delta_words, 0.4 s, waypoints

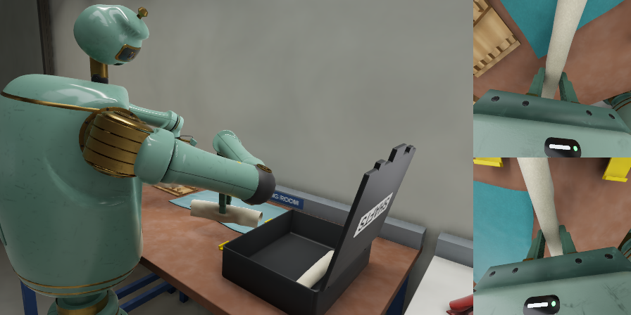R -19 410 975, 0 100 -4, -38 -3 -93, 28. L -239 383 1211, 0 100 0, 8 0 -100, 28. Base. Camera 509, 1 24 97, 100 -4 0

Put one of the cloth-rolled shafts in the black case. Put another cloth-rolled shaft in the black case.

R right 22 up 39 near 20 tipnear 2 ccw 20 close 9 L up 2 near 1 tipaway 0 close 10 B500500500
